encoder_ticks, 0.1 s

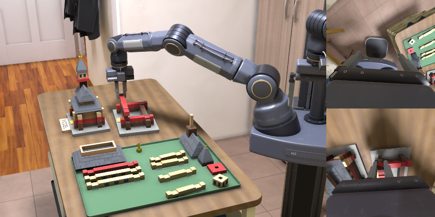R joints 93 46 -32 42 31 78 39, -77 -790 92, 0 1 -100, -45 89 1, 18. L joints -48 30 -1 80 -13 85 50, 372 -58 320, 0 0 -100, 0 -100 0, 110. Torso joints 578. Base. Camera 1584 -170 838, -88 -23 -42, -25 97 -1
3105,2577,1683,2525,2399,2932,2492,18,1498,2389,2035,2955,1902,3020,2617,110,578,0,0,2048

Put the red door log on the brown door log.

3104,2577,1683,2531,2399,2926,2490,8,1498,2389,2035,2955,1901,3020,2617,110,578,0,0,2048
